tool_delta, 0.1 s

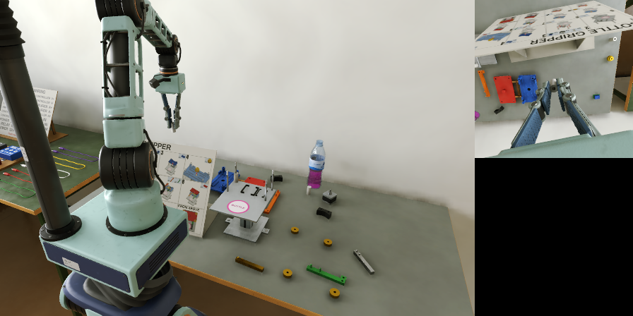R -240 436 1124, -1 100 -1, -97 -1 23, 15. Base. Camera 743, 0 46 89, 100 0 0

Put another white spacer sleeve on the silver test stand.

R496439504501500500492 B500500500
